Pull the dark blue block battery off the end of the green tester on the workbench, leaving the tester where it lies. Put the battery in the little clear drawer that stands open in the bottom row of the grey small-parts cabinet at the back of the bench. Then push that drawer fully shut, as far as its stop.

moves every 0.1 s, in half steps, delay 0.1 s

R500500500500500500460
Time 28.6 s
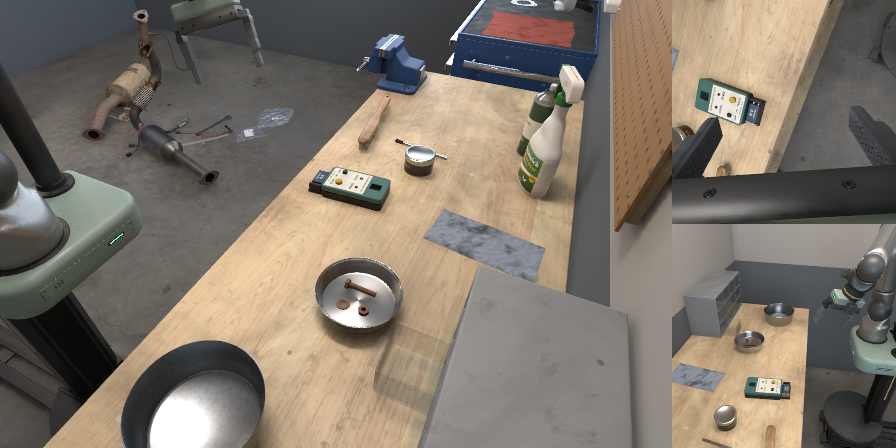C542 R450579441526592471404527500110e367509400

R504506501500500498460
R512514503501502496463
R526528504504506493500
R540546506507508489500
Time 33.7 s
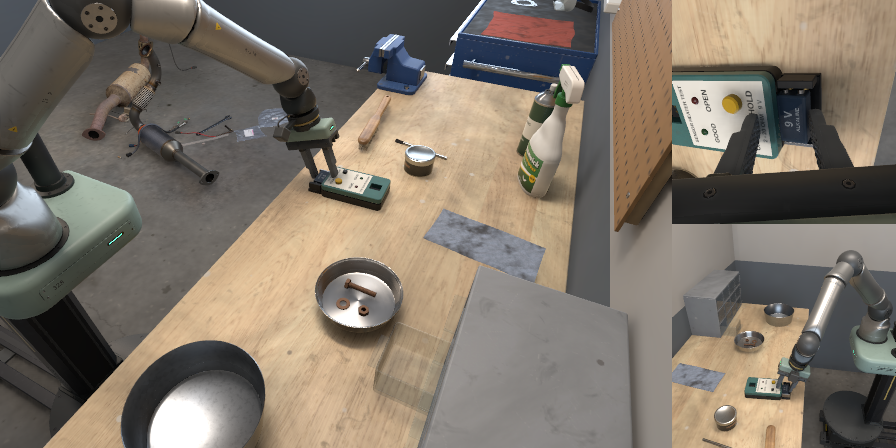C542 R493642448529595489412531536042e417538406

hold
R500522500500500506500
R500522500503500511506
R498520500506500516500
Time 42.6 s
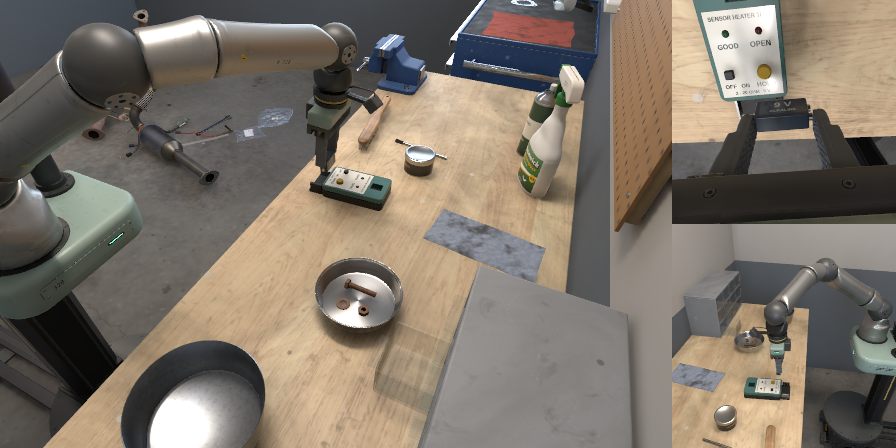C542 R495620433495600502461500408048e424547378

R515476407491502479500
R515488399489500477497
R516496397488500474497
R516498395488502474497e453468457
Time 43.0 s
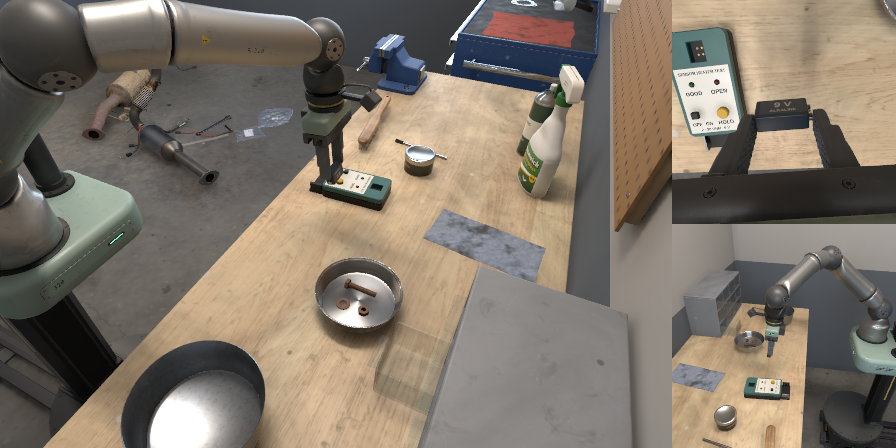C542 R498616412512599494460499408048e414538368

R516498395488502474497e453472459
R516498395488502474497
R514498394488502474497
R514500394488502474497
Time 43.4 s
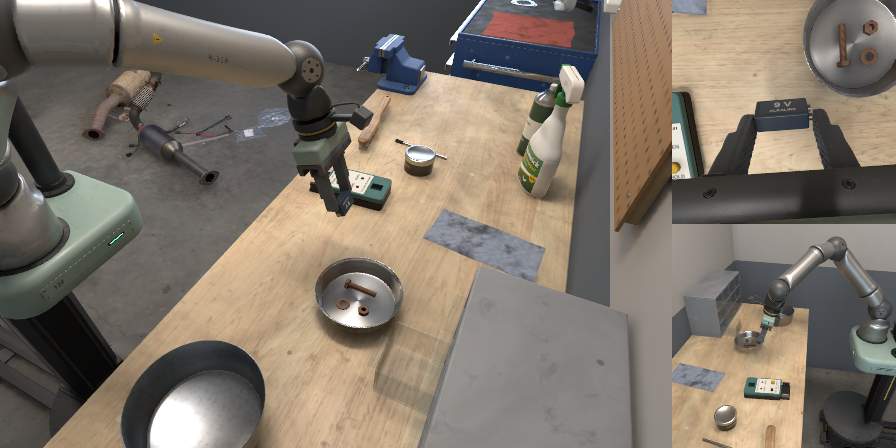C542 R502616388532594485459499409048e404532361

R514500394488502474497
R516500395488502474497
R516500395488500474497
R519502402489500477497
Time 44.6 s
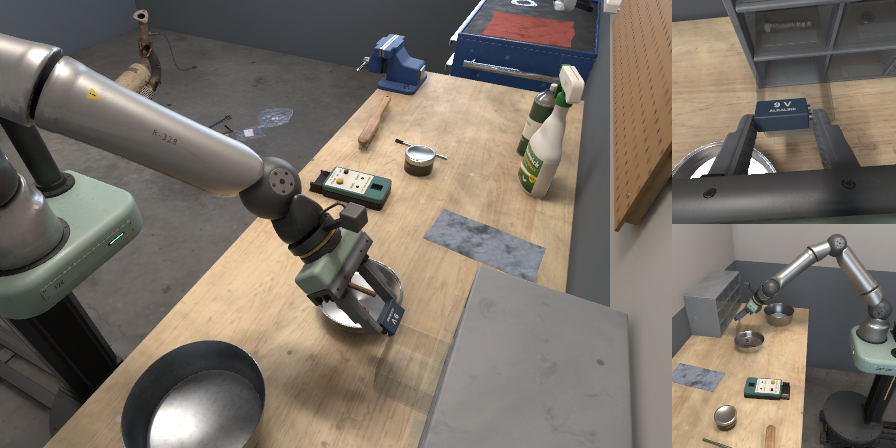C542 R517619334564570469457500410048e400535350

hold
hold
hold
R505504497500500500490
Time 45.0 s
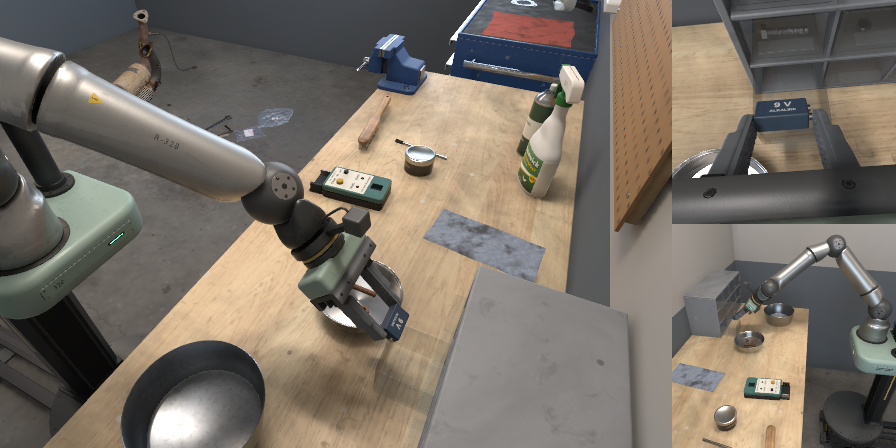C542 R518619333564570469457500410048e400535350

R510508492
R522516487
R532520481
R534524478500500498500
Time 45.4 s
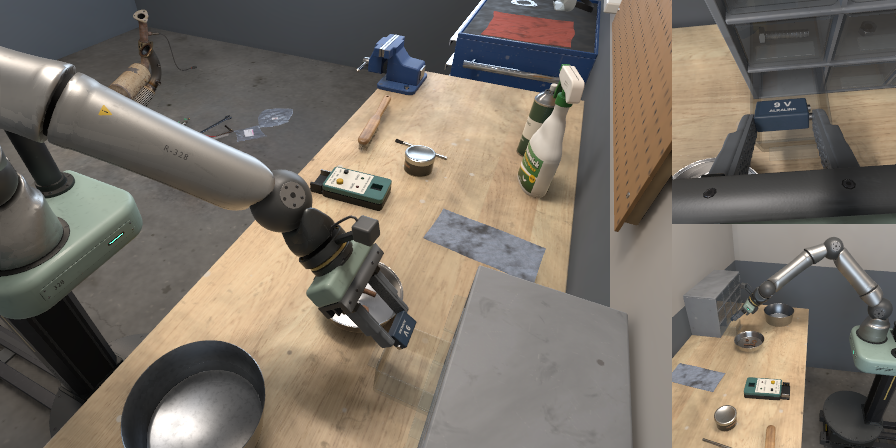C542 R522622331564570469457500410048e404540348

R535526476
R532530479
R529536485
R522540487e523538489
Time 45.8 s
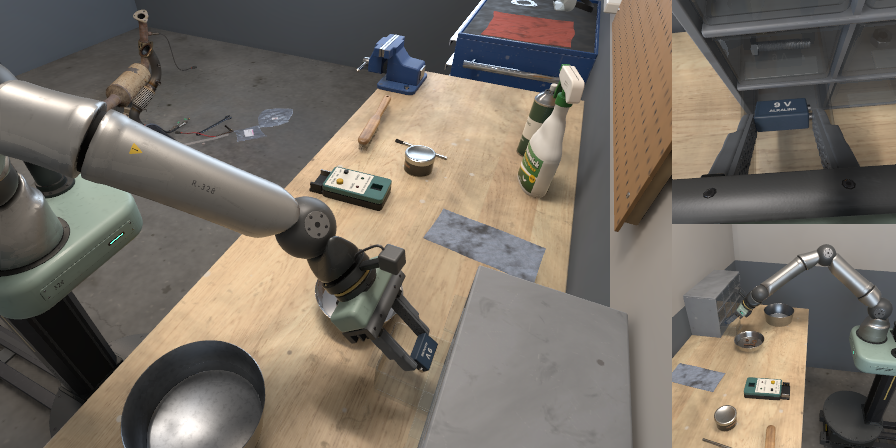C542 R529629326565570469457500410048e410548345

R519544490e523538489
R517544492
R514540493
R507532496
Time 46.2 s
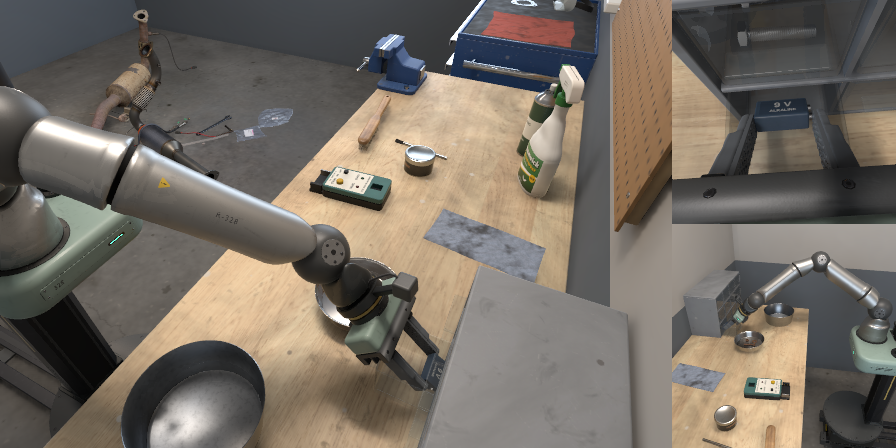C542 R533639324565569469457500410048e415556344

R502520499
R500512502
R498510501
hold
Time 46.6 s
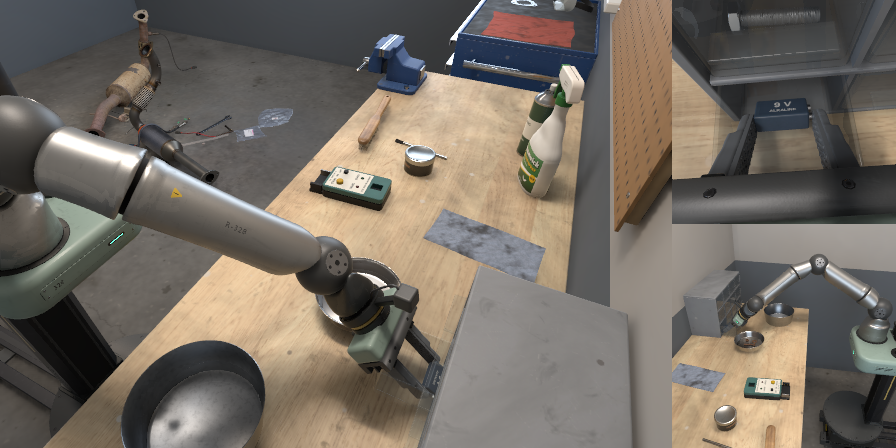C542 R534642324566569469457500410048e416557344

R498508501501500502510
R498508501501500502504
hold
R500506502
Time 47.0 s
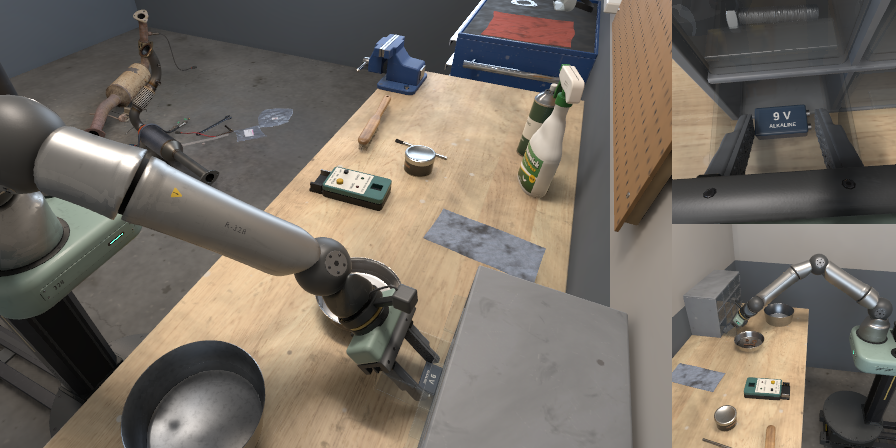C542 R533643324565569469457500410051e417557344

hold
hold
R498494501
R497486503
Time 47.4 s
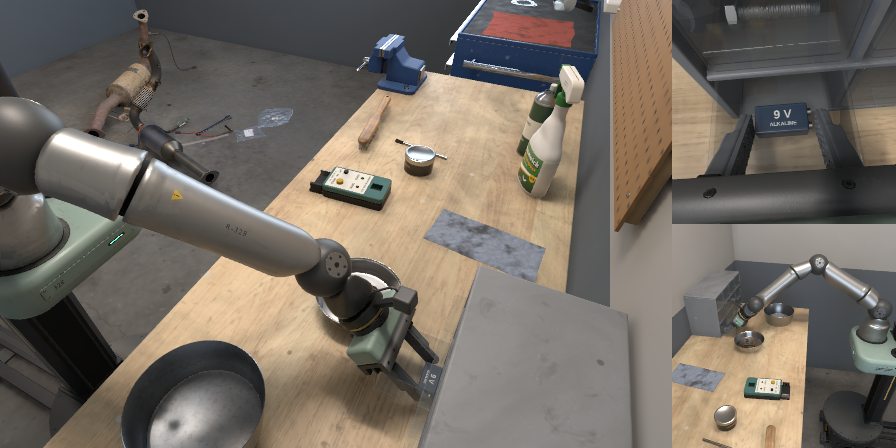C542 R533642324565569469457500410051e416557344

R495472505
R490462506
R481454510
R469454515
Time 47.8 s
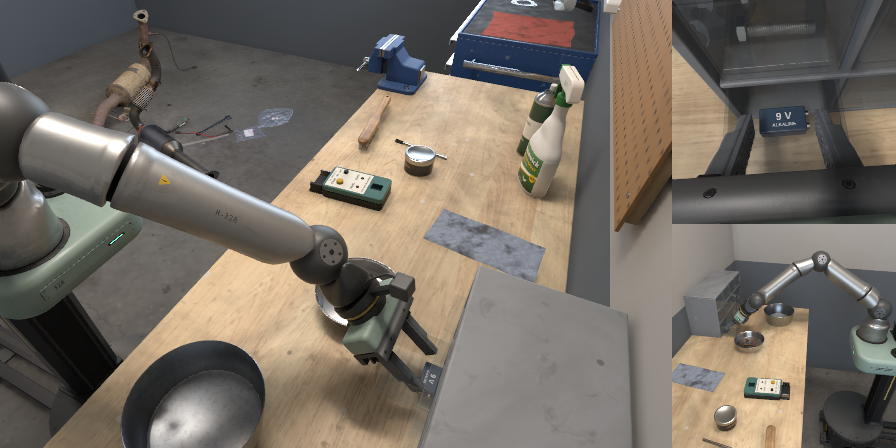C542 R531635325565569469457500410051e413551345

R460458521
R450464525500502500460e460448513
R439478528499502498460e458446518
R434494531498500493466e460452519
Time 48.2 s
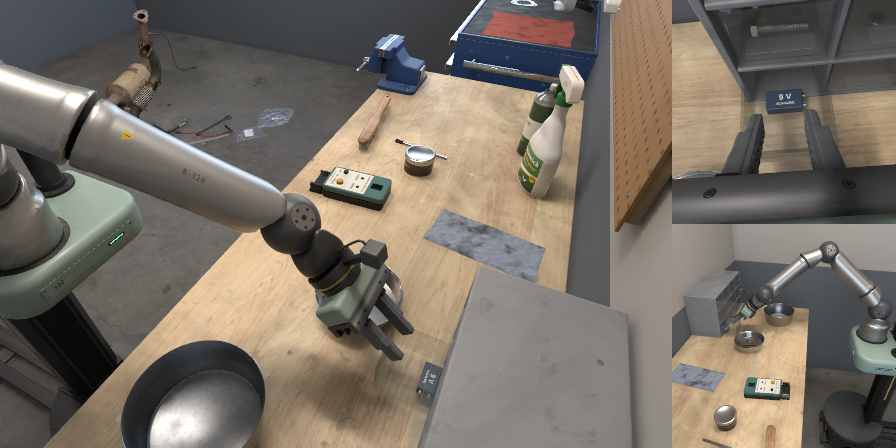C542 R520627331566568468456500410012e404539348

R443512529496500493500e469470507
R454526519497500495500e482492491
R477536511e497510481
R495542505
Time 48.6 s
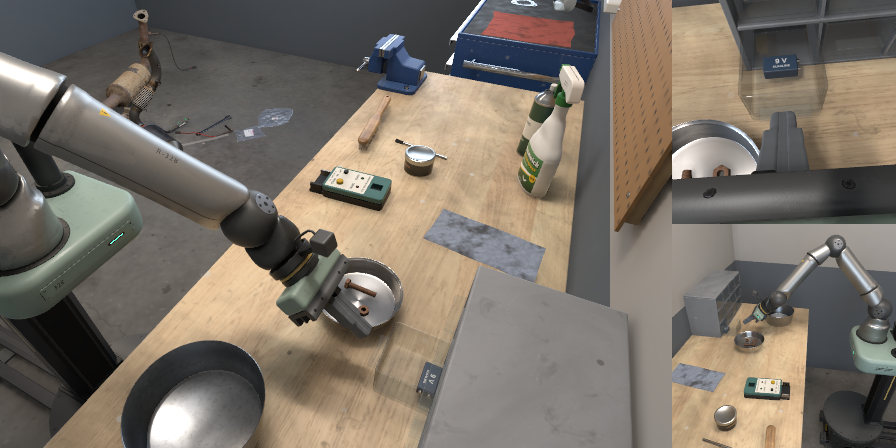C542 R510632335569565467456500410000e400536347

R509536496500500500500
R517524492
R524510487
R530502487
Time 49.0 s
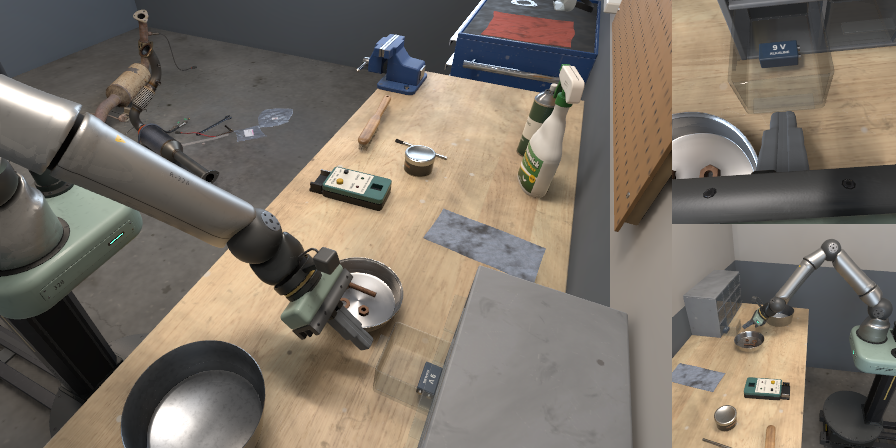C542 R513637334569565467456500410000e404541345

R531500485
R531502485
R531502485
R531500485
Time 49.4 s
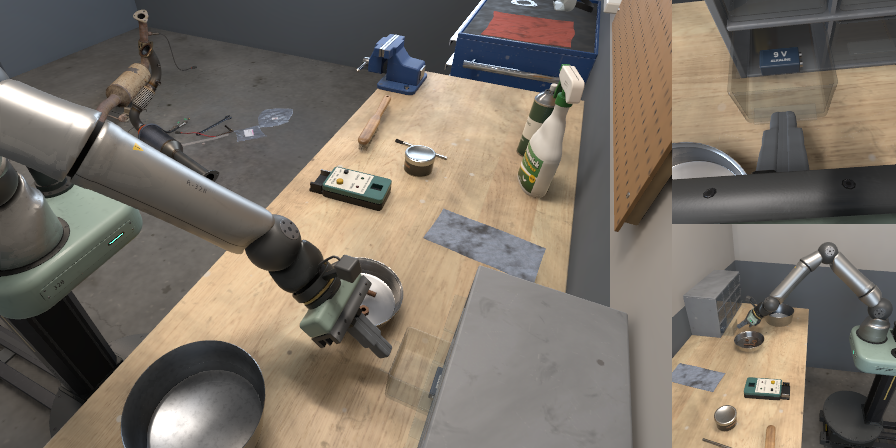C542 R520637331569565467456500410000e408544346

R531500485
R531500485
R531500485
R531500485
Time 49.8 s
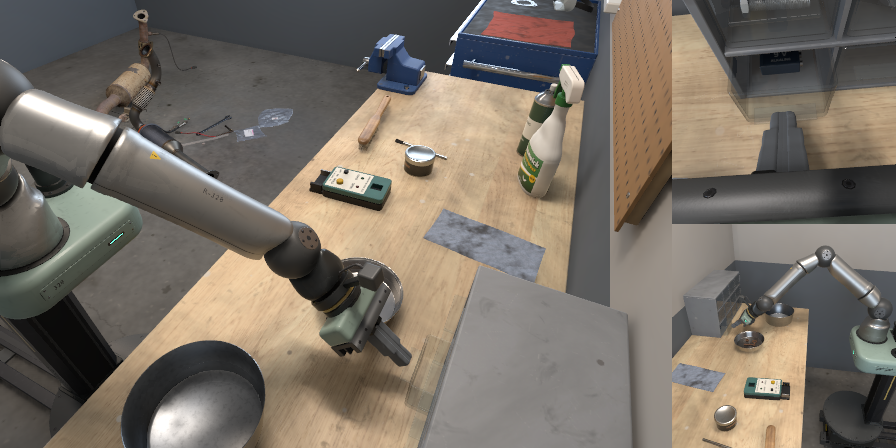C542 R527637327568565467456500410000e412548347

R528500486
R523500489
R519500490
R517500492
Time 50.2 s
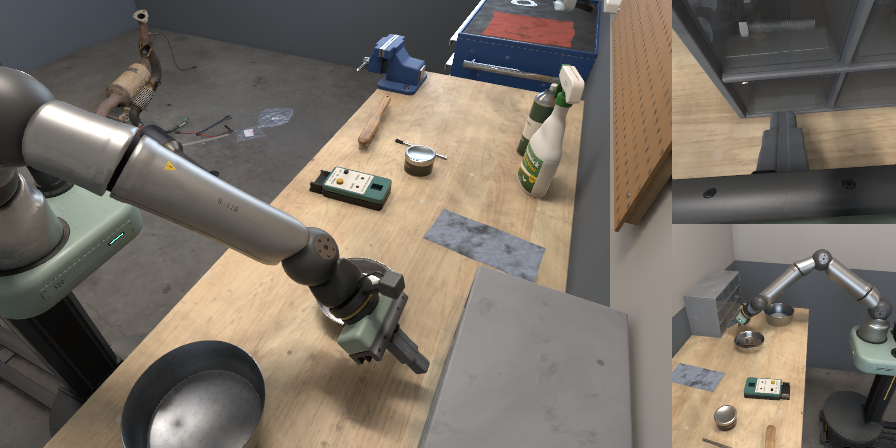C542 R532637325568565467456500410000e415552348

R512500495
R507500496
hold
R507500498
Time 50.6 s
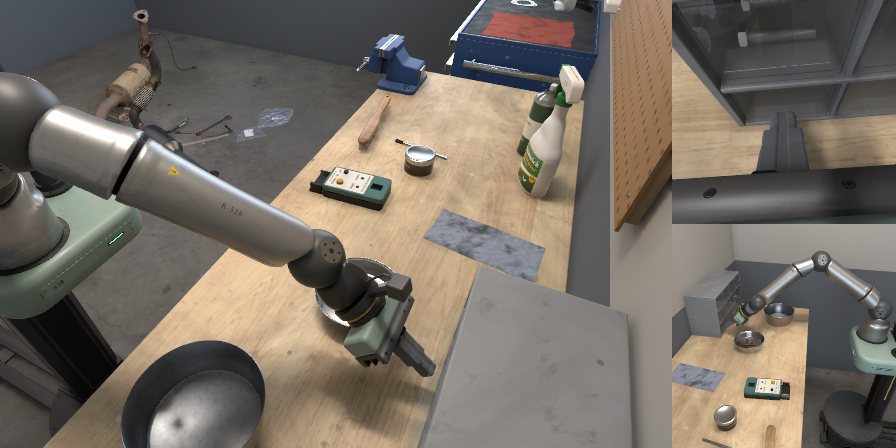C542 R533637324568565467456500410000e416553348

hold
hold
R500498500e495500495
R491494504
R472486512
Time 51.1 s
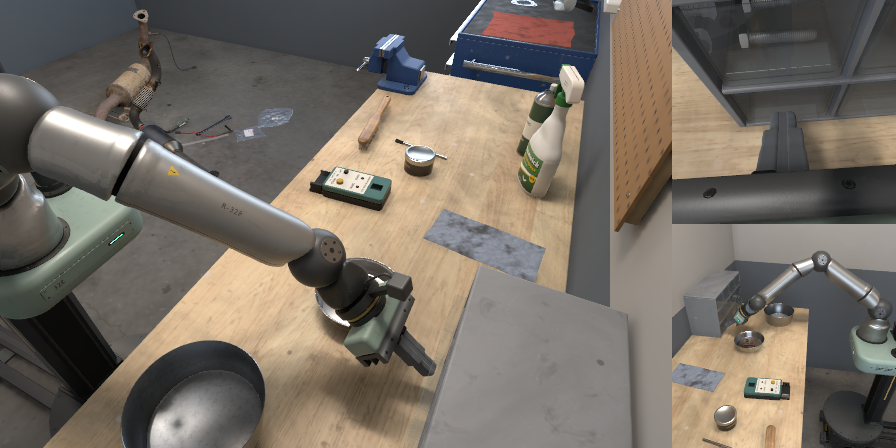C542 R532637325568565467456500410000e415552347

R460474521498500500540
R451460523500500500540
R446450526500500500540
R444442527500500500540
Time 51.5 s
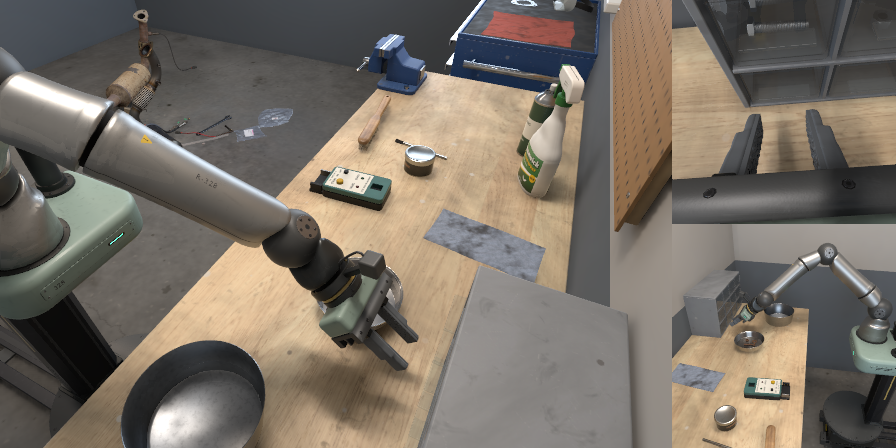C542 R522628329569564467457500410046e406540350

R446442528500500500534
R453450523e451450521
R460460519e459462516
R474472512
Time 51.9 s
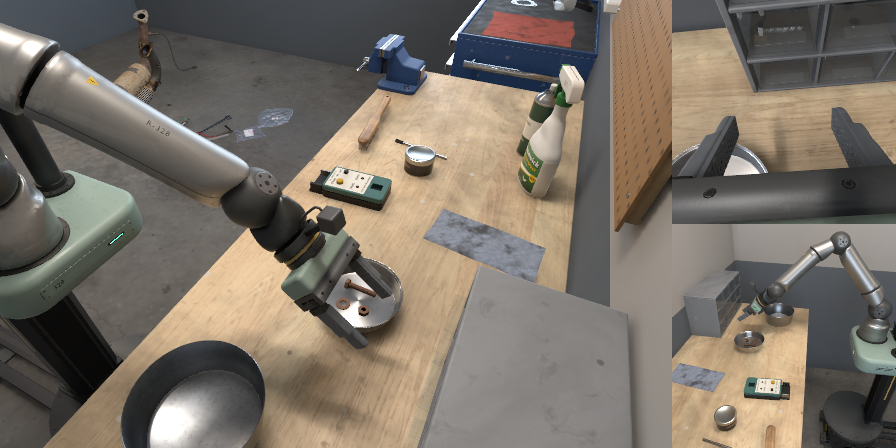C542 R511617335569564467457500410080e396529355

R485484509
R493494504
hold
hold
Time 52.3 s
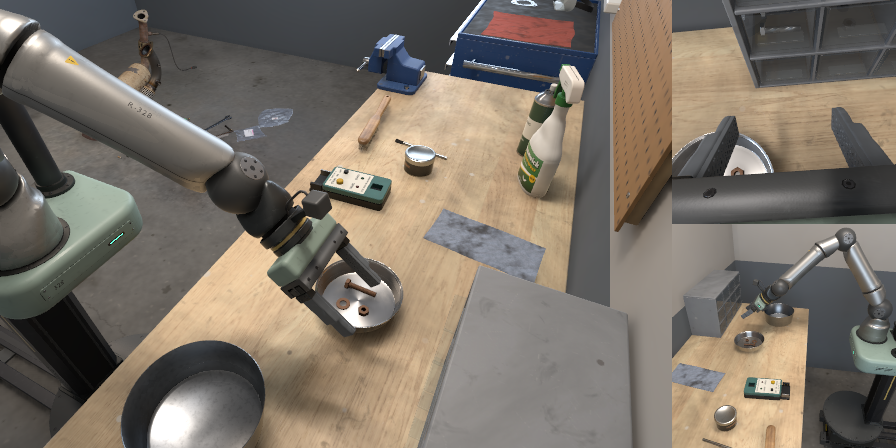C542 R509615336569564467457500410080e393527356

hold
hold
hold
hold
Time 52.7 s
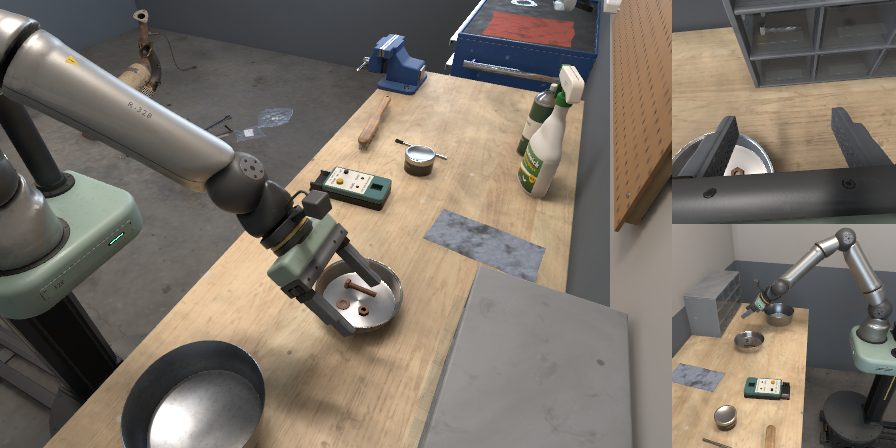C542 R509615336569564467457500410080e393527356

hold
hold
hold
hold
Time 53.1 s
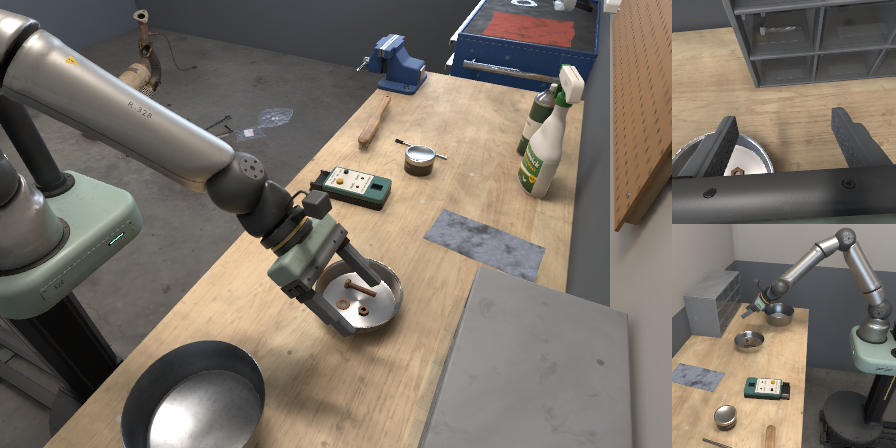C542 R509615336569564467457500410080e393527356

done
